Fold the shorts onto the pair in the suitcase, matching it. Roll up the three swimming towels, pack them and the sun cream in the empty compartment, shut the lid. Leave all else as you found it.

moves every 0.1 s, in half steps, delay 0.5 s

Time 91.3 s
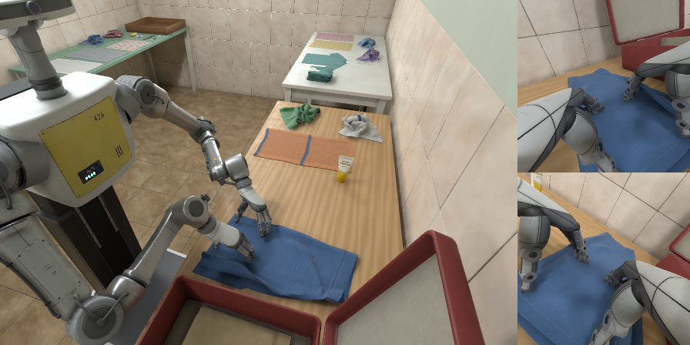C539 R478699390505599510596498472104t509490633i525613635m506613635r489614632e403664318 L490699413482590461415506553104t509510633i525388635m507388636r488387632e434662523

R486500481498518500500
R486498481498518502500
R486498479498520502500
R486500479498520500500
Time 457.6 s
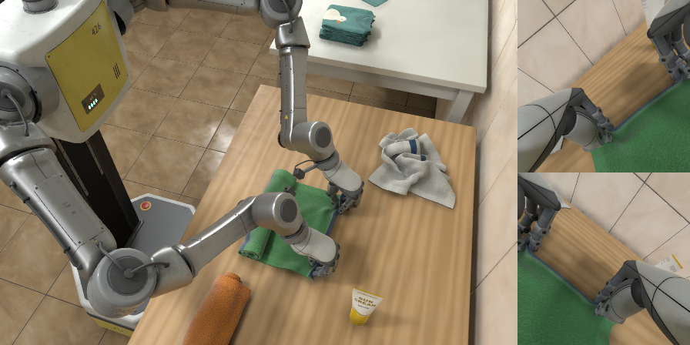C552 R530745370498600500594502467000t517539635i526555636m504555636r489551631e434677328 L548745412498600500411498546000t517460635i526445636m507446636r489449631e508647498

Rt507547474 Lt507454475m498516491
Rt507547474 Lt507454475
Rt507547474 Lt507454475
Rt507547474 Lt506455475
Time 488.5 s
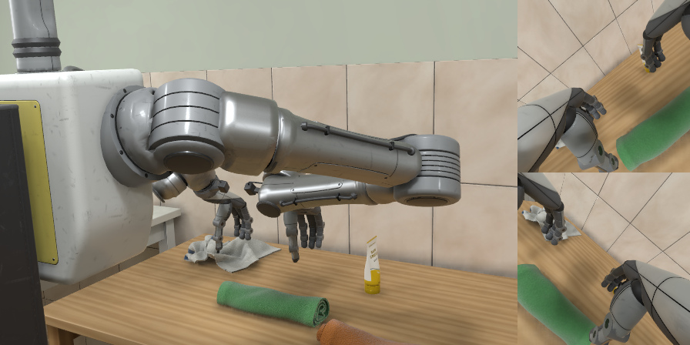C511 R519604568500600500541500591077t511504633i524598635m506598635r489598632e565544477 L480604591500600500440500420078t511496634i525402635m506402635r489402631e390512598

B543480573
B541481569
B538482563
B533484555
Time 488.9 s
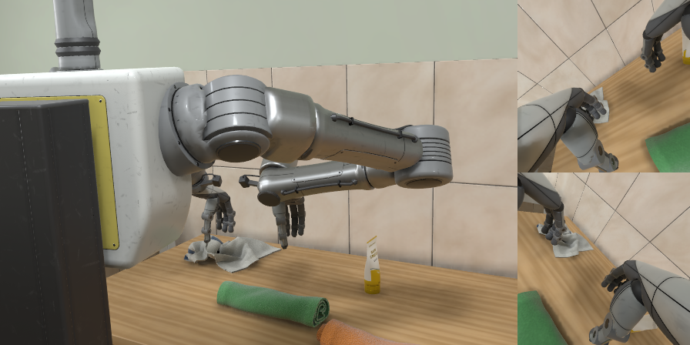C511 R511605597500600500523500597077t511504633i524598635m506598635r489598632e572544514 L468605612500600500457500410078t511496634i525402635m506402635r489402631e378512601

B526487545
B519491533
L498496494 B511495520
hold
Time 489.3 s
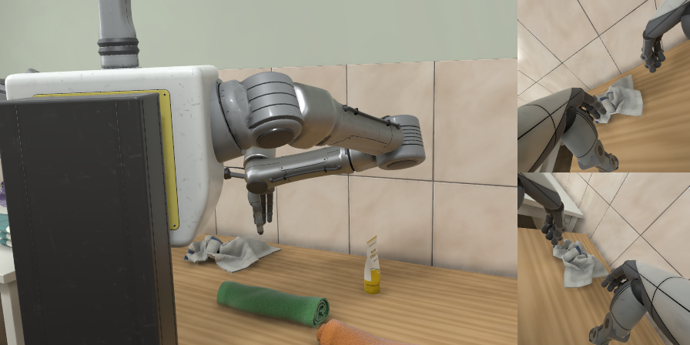C511 R493605628500600500501500600077t511504633i524598635m506598635r489598632e571543560 L448605633500600500478500403078t511496634i525402635m506402635r489402631e363512602

hold
hold
hold
hold
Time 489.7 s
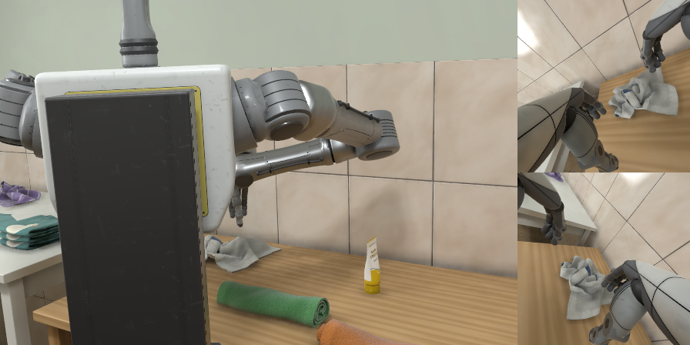C511 R479605645500600500487500599077t511504633i524598635m506598635r489598632e566543589 L433605644500600500492500400078t511496634i525402635m506402635r489402631e353512601

hold
hold
hold
hold
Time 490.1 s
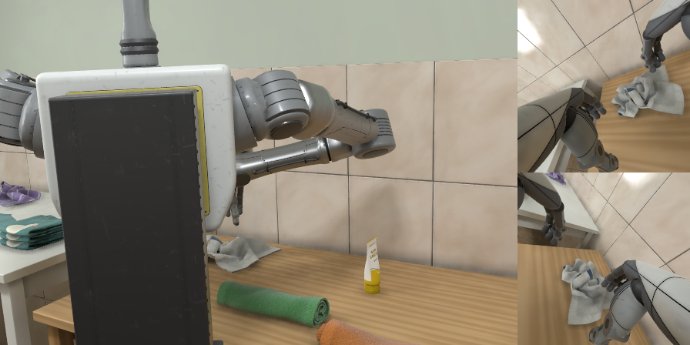C511 R477604646500600500486500599077t511504633i524598635m506598635r489598632e565543591 L431604644500600500493500400078t511496634i525402635m506402635r489402631e352512601

hold
R505500507500498500500t501504500i501498500m500497500r500498500 Lt500497500i500502500m500502500r500502500
R512500515500494500500t501507500i501494500m500494500r500495500 Lt501493500i500506500m500506500r500506500
R519500523503492501500t502510500i500491500m500491500r500492500 L508498499500498500500t502491500i500509500m500509500r500509500
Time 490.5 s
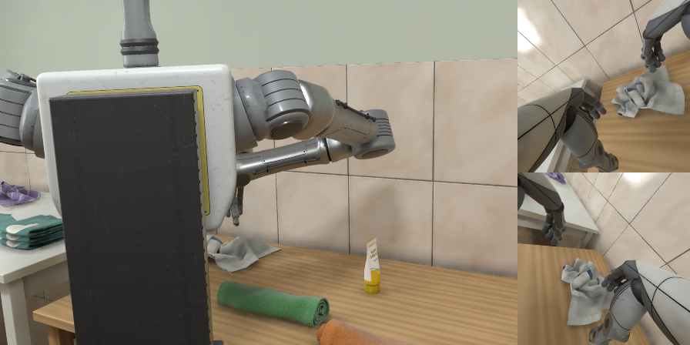C511 R477605646500600500486500599077t511504633i524598635m506598635r489598632e565543591 L431605645500600500493500400078t511496634i525402635m506402635r489402631e352512601

R524500530503488501500t502511501i500490500m500490500r500490500 L521498499500496500500t502489500i500511500m500511500r500511500
R532504539503486501500t502511501i500489500m500489500r500489500 L532500499503494501500t502489500i500511500m500511500r500511500
R536508544503484503500t502510500i500489500m500489500r500489500 L539500502503492501500t502490500i500511500m501511500r500511500
R536510544503482503500t501509500i500490500m500490500r500489500 L550502503502488499500t501491501i500507500m501507500r500506500e556510520
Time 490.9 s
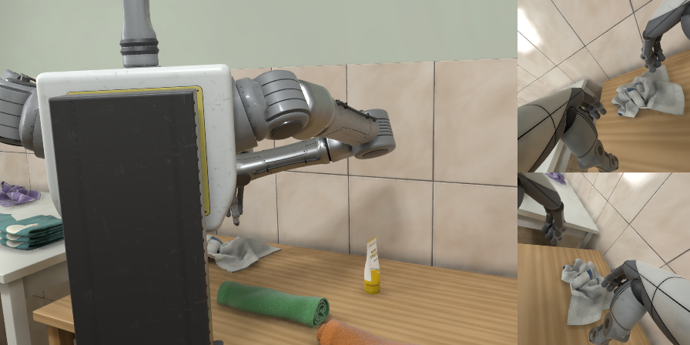C511 R477605647500600500485500599076t511505633i525598635m506597635r489598632e565543591 L431605644500600500493500400077t511495634i525402635m506402635r489402631e352512601

R535510542503482501500t500508498i499494499m500497499r500493500 L556504503503486501500t500498500i500505500m500505500r500505500
R532514539503482501500t500498500i500499500m500499500r500499500 L556506503503486501500t500498500i500504500m500504500r500504500
R531516538503484503500t500499500i500499500m500499500r500499500 L554508501503486501500t500498500i500502500m500501500
R528516536505484502500t500502500i500498500m500499500 L552508502504486500500t501487498i499506499m500503499
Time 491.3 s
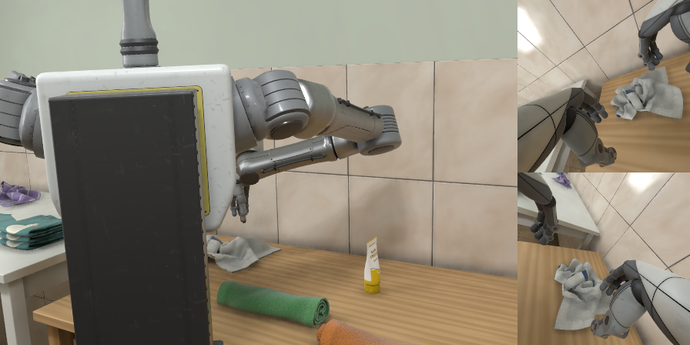C511 R483606654500600501477499597052t513517634i525586635m506585635r489587632e568541589 L435605645500600501496501400052t513483634i525415635m506415635r489414631e356513603

R525516533504482500500t502520496i499489498m500495499 L550510503504488500500t500499500i500501500m500501500e560520507
R522518530503482501500t500501500i500499500m500499500e490486512 L548512502502488499500t500496499i500503499m500502499e565520508
R521520528503484501500t500506499i500496500m500497500e488486513 L545514500503486501500t499505501i500498501m500500501e561524503
R521522527504484500500t498490502i501505501m500501501e484490514 L543516501504486500500i500498500e558526502
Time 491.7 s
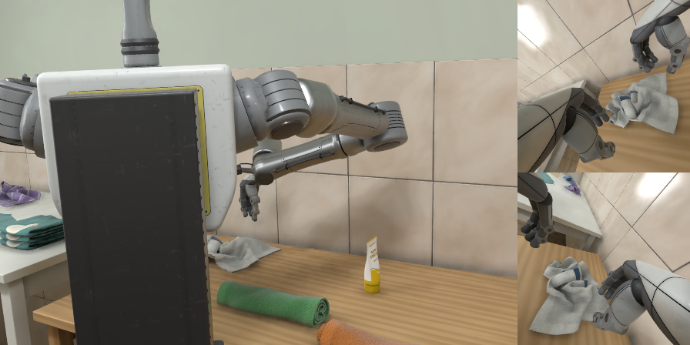C511 R491609664498600502463497593034t515526633i524576635m506578635r489577632e571539587 L447606646499600502506502400038t514477634i525423635m507423635r489422631e370516607

R519524523503482501500t499494501e483490517 L540516500504486500500
R516524520503482503500e481486518 L537516501504486500500
R513524517503482503500 L535518502504488499500
R509526514503482501500 L532520501502488499500
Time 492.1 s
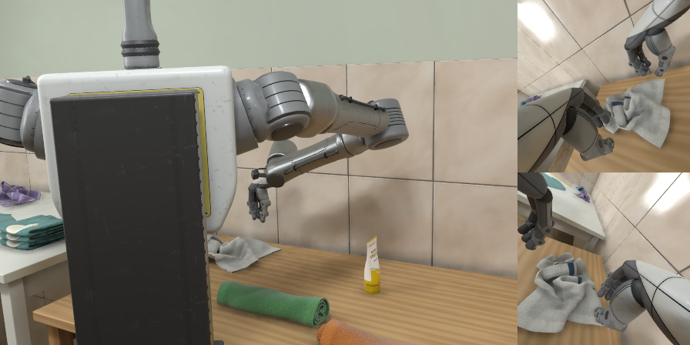C511 R497614672496600504451495587020t516536632i524570634m506574634r489576632e571537588 L459609647498600503516504401029t515471634i525426635m507425635r489424631e383520609

R509526512502484499500 L527522498503486501500
R510524509504486499500e456472536 L525520499504486500500
R507522506504486500500e474510516 L523520500504488500500
R500526500503486501500e489552500 L521520499503488501500
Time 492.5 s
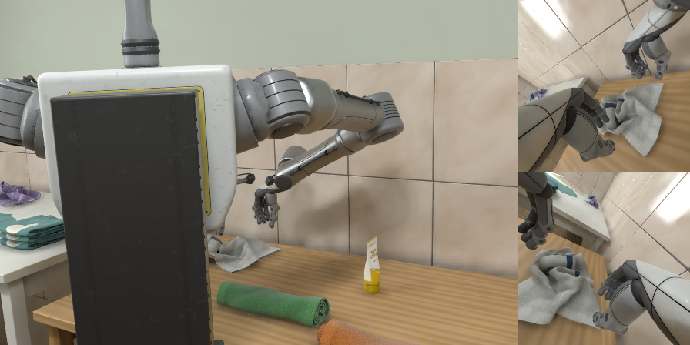C511 R501619678494600505440492579032t515527634i525575635m506575635r489576632e568534591 L468613648497600505527506404033t515474634i525425635m507425636r489424631e396526609

R495528493500486500500e498570488 L518522497503486501500
R500532494500490500500e492564490 L516524498504486499500
R498538494e485552495 L513524500504488499500
R497536497e482544498 L508524499503488501500
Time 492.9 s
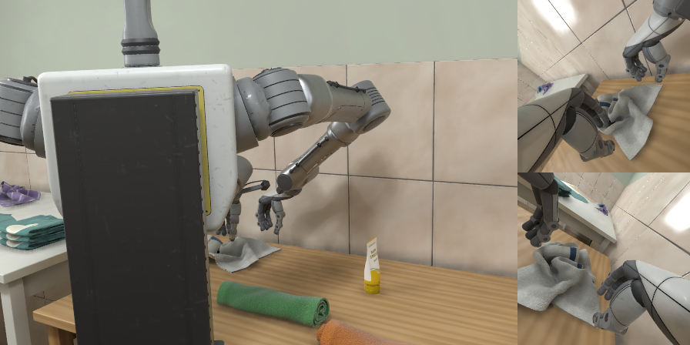C511 R504626682492599507430490571032t515526634i525575635m506575635r489576632e560527598 L475618649496600507536508407033t515474634i525425635m507425636r489424631e406532607

R497530497e483538500 L504526499503486501500e526552478
R497522497e487530499 L502526499504488500500e516562473
R497516497e487526499 L500528496502492499500m500500499e512556476
R499508496e491518499 L499530496502496499500e511544479
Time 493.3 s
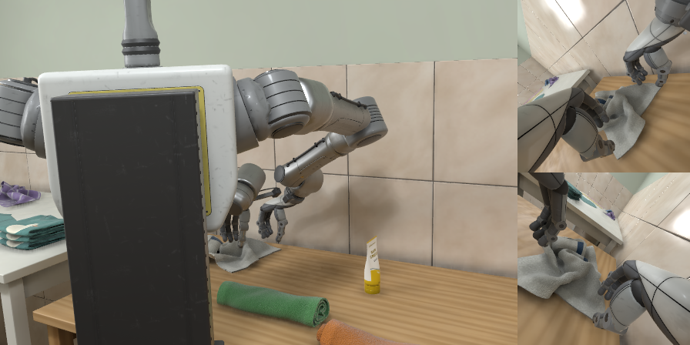C511 R504633682491599507424488564032t515526634i525575635m506575635r489576632e560538596 L480624649495600508546509411033t515474634i525425635m507425636r489424631e414538604

Re494510500 L497536497
L497534499
Rt500499501 L499530498
L499522498
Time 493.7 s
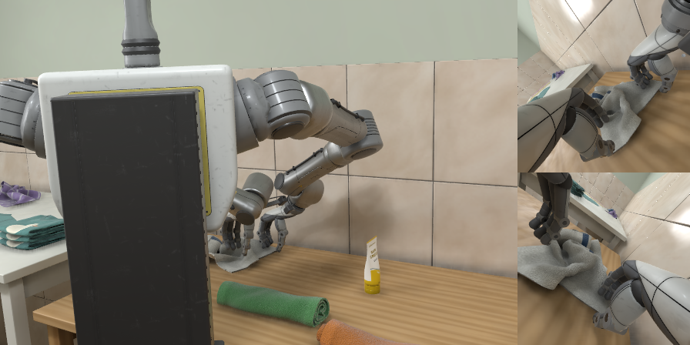C511 R504640682491599507424488564032t515526634i525575635m506575635r489576632e557545596 L481630649494599509554511416033t515474634i525425635m507425636r489424631e419547599

L497516499
L497510499
R497502497
hold
